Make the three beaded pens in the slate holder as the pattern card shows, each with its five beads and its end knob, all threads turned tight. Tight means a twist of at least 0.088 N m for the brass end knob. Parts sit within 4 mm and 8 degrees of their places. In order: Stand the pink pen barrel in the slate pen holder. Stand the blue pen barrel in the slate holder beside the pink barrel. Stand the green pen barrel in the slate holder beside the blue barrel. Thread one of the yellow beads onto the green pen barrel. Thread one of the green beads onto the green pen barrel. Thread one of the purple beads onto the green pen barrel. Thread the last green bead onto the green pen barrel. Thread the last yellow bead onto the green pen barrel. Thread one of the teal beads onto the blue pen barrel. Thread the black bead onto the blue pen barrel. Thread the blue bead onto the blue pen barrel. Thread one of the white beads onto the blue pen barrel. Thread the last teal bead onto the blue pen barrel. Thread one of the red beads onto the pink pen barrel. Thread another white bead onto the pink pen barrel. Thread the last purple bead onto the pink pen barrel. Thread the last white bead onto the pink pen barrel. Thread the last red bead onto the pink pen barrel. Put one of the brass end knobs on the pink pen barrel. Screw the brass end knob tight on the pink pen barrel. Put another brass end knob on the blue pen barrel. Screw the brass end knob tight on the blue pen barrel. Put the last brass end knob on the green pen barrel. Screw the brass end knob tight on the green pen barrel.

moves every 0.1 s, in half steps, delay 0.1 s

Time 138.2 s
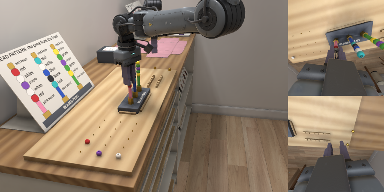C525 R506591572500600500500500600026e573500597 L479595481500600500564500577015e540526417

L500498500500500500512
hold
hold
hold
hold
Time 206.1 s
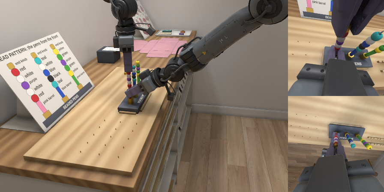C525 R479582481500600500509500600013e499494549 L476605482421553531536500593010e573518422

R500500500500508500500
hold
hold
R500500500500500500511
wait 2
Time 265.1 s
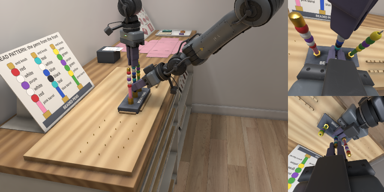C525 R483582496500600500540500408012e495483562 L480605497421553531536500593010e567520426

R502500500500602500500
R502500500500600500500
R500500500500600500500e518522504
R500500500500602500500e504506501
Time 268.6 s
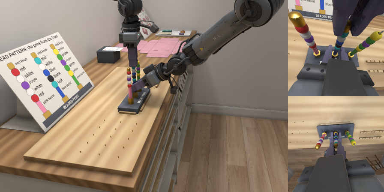C525 R483582496500600500512500599013e501491563 L480605497421553531536500593026e567520426

R500500500500494500514
hold
R500500500500498500500
hold
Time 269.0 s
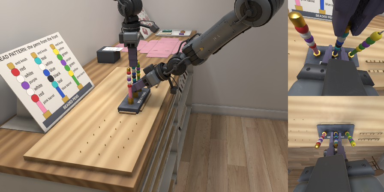C525 R483582496500600500508500600020e501491563 L480605497421553531536500593026e567520426

hold
L511500495500504500500
L524500489500508500500
L535502482500510500500
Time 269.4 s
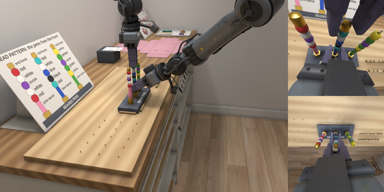C525 R482582496500600500508500600027e501491563 L482605496422553532538500592026e568520423

L537500483500512500500
L532500488500510500500e509498463
L519500490500506500500
L509500495
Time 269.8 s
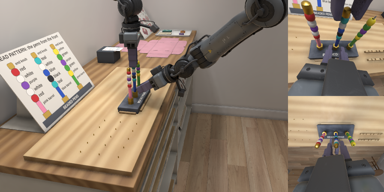C525 R483582496500600500508500600027e501491563 L489606493424553538545500589026e571519416

hold
hold
hold
R500478500
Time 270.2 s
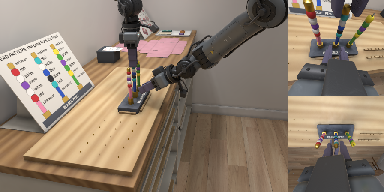C525 R483582496500600500508500600027e501491563 L490605492425553539545500589026e571519415

R501460504500500500497e485472510
R509472523500498500500e483458526
R522492547500494500500e498468546
R534502569500492500500e520482567
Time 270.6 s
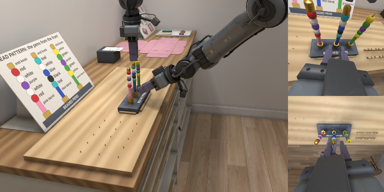C525 R485576501499600500506500600027e499484569 L489605492424553539545500589026e571519415

R540504584500490498500e536486581
R541510590500488498500e548486585
R541518590500488500500e558490582
R543526586500488500500e568498579
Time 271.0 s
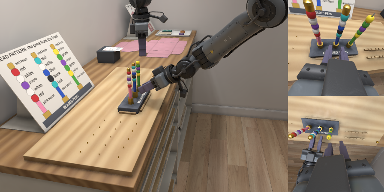C525 R494579521500600500497500600024e509481587 L490605492425553539545500589026e571519415

R542530584500488500500
R539534586500488500500
R537538585500488500500
R538538583500490500500
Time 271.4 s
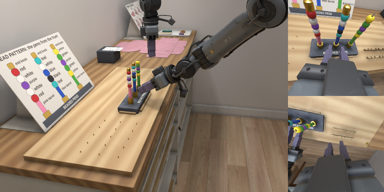C525 R503586540500600500487500599024e525480601 L490605492425553539545500589026e571519415

R540538582500490500500e559480544
R540538584500488500500e555476539
R538538583500488500500e558480536
R540538584500488500500e553482529
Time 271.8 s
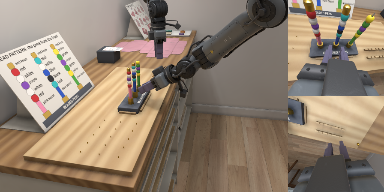C525 R512595558500600500479500598024e538476610 L490605492425553539545500589026e571519415

R540538584500488500500e547482524
R538538583500490502500e542484519
R538538581500490500500
R535532571500490500500
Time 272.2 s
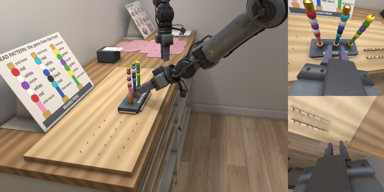C525 R521603577500600501471500596024e547472614 L490605492425553539545500589026e571519415

R527526558500492500500
R519518541500494500500
R509510521
R505504511
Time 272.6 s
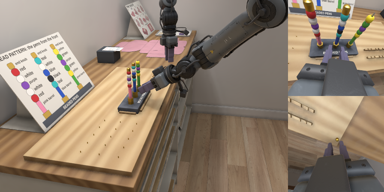C525 R526608586500600500466500594024e551472615 L490605492425553539545500589026e571519415

R501502504
hold
hold
R500516500
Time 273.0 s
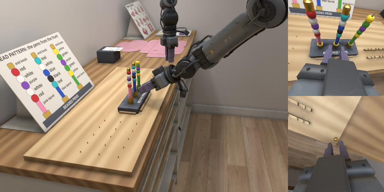C525 R526608587500600500466500594024e551472615 L490605492424553539545500589026e571519415

R500534500
R500546498
R500546498
R500536498
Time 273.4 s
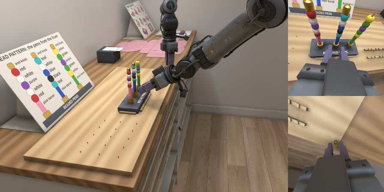C525 R526617587500600500466500594024e548479611 L490605492424553538545500589026e571519415

R500524500
R500512502
hold
hold
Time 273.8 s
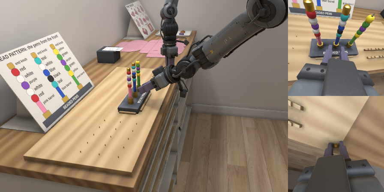C525 R526621587500600500466500594024e547481610 L490605492424553539545500589026e571519415

R500500500500498500495
hold
R500500500500500500495
hold
hold
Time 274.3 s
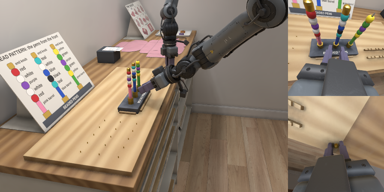C525 R526621587500600500466500594019e547481610 L490605492424553539545500589026e571519415

R500500500500500500495
hold
R500500500500500500495
R500500500500500500495
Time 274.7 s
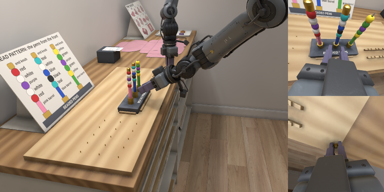C525 R526621587500600500466500594014e547481610 L490605492424553539545500589026e571519415

hold
R500500500500500500496
R500500500500500500504
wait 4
R499474496e501480510 L508500531500510500500
R494450487e504464519 L514500562500518500500
R477446463e496476512 L512500566500518502500
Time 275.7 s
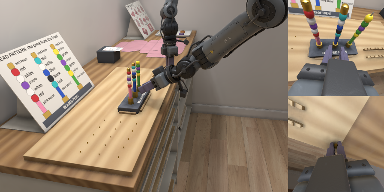C525 R526617585500600500466500594013e547477612 L491606497427553542550500587026e569520417

R464452431e482490502 L510500550500514500500
R457456412498500500500e469498492 L507500523500508500500
R457458414e461502487 L503498508500504500500
R456458416
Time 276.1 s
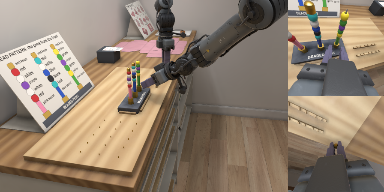C525 R518606571500600500466500594013e541476611 L493605506430553549557500582026e567521419

R457458414
R457458414
R456458416
R456456416e437512460
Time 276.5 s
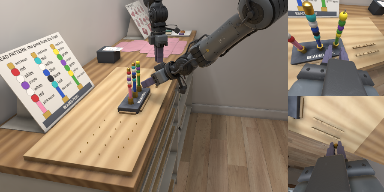C525 R508596552500600500466500594013e531479605 L493605506431553549558500582026e567521419

R456458416e431510453
R457458414e432510447
R457458414
R456458416
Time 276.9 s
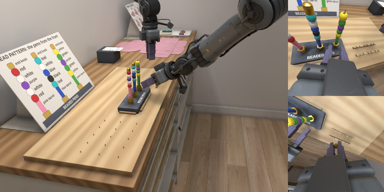C525 R498586533500600500466500594013e516481594 L493605506431553549558500582026e567521419

R458458416
R461462424
R468468437e453494446
R479480459
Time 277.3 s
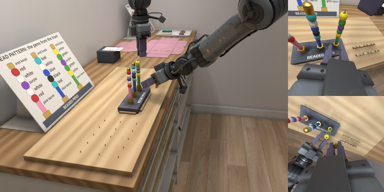C525 R489578515500600500466500594013e504481581 L493605506430553549558500582026e567521419

R487488476
R495494489
R499498496
R500500498
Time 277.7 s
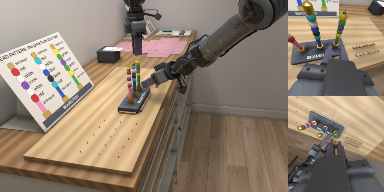C525 R486575510500600500466500594013e502481578 L493605506431553549558500582026e567521419

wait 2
R500500500
R500502500
R500510500
R500518500
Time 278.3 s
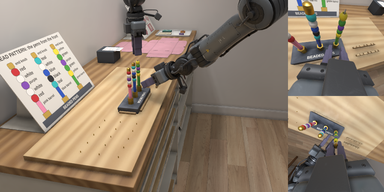C525 R486576510500600500466500594013e502482578 L493605506431553549558500582026e567521419

R500520500
R500518500
R500514500
R500510500
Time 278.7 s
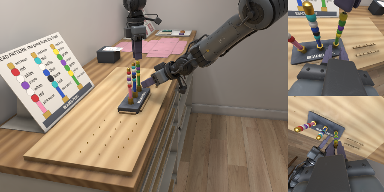C525 R486580510500600500466500594013e503483577 L493605506431553549558500582026e567521419

R500506502
hold
hold
hold
hold
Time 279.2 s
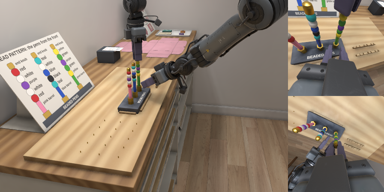C525 R486581510500600500466500594013e503484577 L493605506431553549558500582026e567521419

R500500500500500500490
R500504500
R500508500
Le483506490
Le466510480
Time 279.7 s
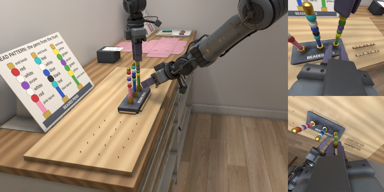C525 R486581510500600500466500594013e503484577 L493605506431553549558500582026e566521418

Le458512479
Le458512481
Le458512483
L500500500e455510486
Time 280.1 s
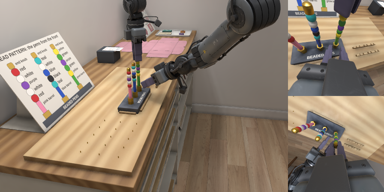C525 R486581510500600500466500594013e503484577 L493605506431553549558500582026e556524413

R500504500500502500500 Le455508490
R500504500500528500500 L489500505500492500500
R500504500500558500500 L478500513500482500500e488504543
R502504502500574500500 L471500522500476500500e492502565
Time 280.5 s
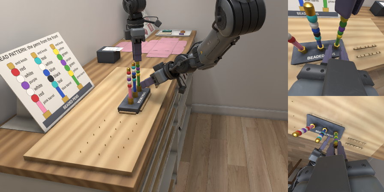C525 R486581510500600500487500599013e504486577 L491606507427553544552500585026e550525417

R502504500500576500500 L463500521500472500500
R502504500500552500500 L471500519500478500500
L482500512500484500500
R500504500500504500500 L492500503
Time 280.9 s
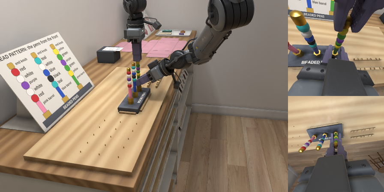C525 R486581510500600500524500597013e507489577 L484606511421552531537500593026e550524431

hold
hold
L500500500500500500474
hold
hold
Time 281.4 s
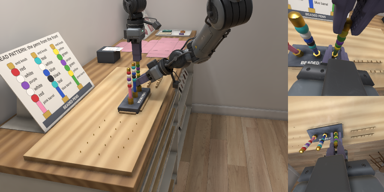C525 R486581510500600500524500597013e507489577 L484605511421553531536500593026e550524432

hold
hold
hold
L502500500
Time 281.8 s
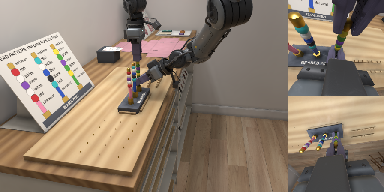C525 R486581510500600500524500597013e507489577 L484605511421552531536500593010e550524432

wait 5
L504500501
hold
hold
hold
R500504500500502500511
hold
R500504500500500500500
hold
hold
hold
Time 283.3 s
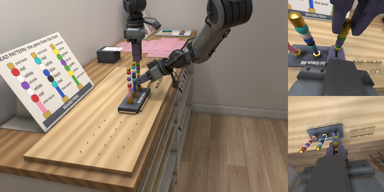C525 R486582511500600500525500597024e507489577 L484605511420552531536500593010e550524432

R500498498500490500500
R502498498500452500500e486482498
R502500500500414500500
R500500500500398500500
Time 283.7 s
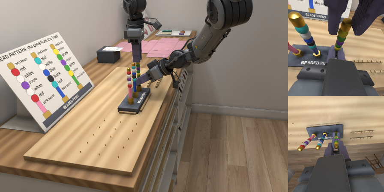C525 R486582510500600500499500600024e504486577 L484605511420552531536500593010e550523432

R500500500500396500500e476472495
R500500500500398500500
R500500500500398500500
R502500500500396500500e479472491
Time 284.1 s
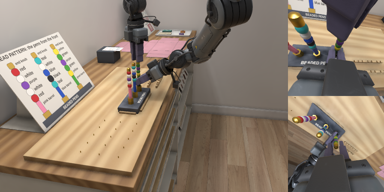C525 R486582510500600500428500569024e500480576 L484605511420552531536500593010e550524432

R502498500500396500500
R500498500500396500500
R500500500500398500500e478470485
R502500500500398500500
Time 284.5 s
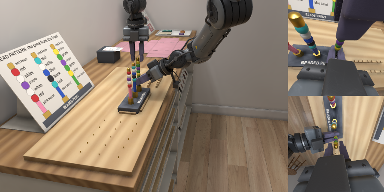C525 R486582510500600500400500496024e495473573 L484605511420552531536500593010e550524432

R502500500500396500500
R502500500500396500500e476466479
R500500500500398500500
R500500500500396500500e488480486
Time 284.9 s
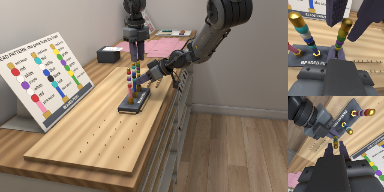C525 R486582510500600500433500425024e490466569 L484605511420552531536500593010e550524432

R502500500500396500500e495490493
R502500500500398500500e498498498
R500500500500398500500e500500500
R500500500500396500500e500500500
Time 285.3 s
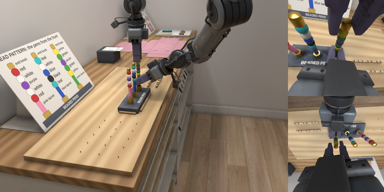C525 R486582510500600500507500400024e489465568 L484605511420552531536500593010e550524432

R500498500500396500500e502502502 L502500500
R500500500500398500500e501500504
R500500500500398500500e498496498
R502500500500396500500e500500500
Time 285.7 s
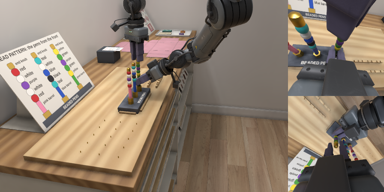C525 R486581510500600500576500435024e489465568 L484605511420552531536500593010e550524432

R502500500500396500500e498496498
R500500502500398500500e500498500
R498500500500396500500e503506504
R502500500500396500500e498498498
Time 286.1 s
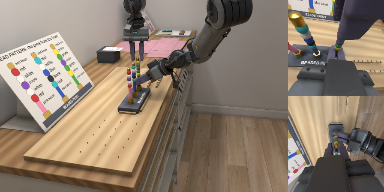C525 R486581510500600500600500510024e489465568 L484605511421552531536500593010e550524432

R502500500500408500500
R500500500500446500500
R502500500500482500500
hold
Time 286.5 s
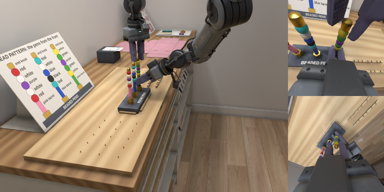C525 R486581510500600500580500560024e488462566 L484605511421552531536500593010e550524432

R500500500500500500485
hold
hold
hold
hold
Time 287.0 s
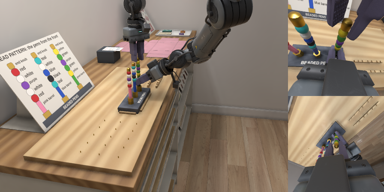C525 R486581510500600500580500561013e488462566 L484605511421552531536500593010e550524432

hold
R500500500500512500500
R500500500500550500495
R500500500500586500500
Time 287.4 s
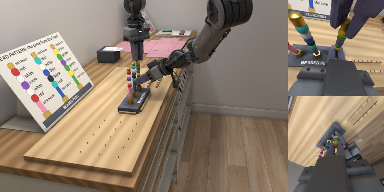C525 R486581510500600500585500553013e489464568 L484605511421552531536500593010e550524432

R500500500500600500500
R500500500500602500500
R500500500500604500500
R500500500500604502500
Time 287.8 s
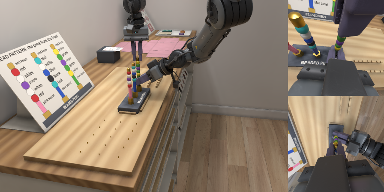C525 R486581510501600500598500479013e493471572 L484605511421552531536500593010e550524432

R500502500500602502500
R500502500500602500500
R500500500500604500500
R500500500500604502500
